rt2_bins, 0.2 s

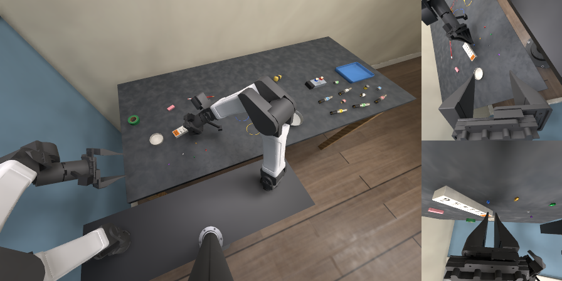R 424 -64 38, 22 68 -70, -95 31 0, 13. L 281 213 196, 20 -66 -72, -82 28 -49, 75. Camera 15 -22 688, 45 -16 -88, -34 -94 0

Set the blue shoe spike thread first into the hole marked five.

0 131 123 122 132 128 138 209 128 128 128 128 128 128 0
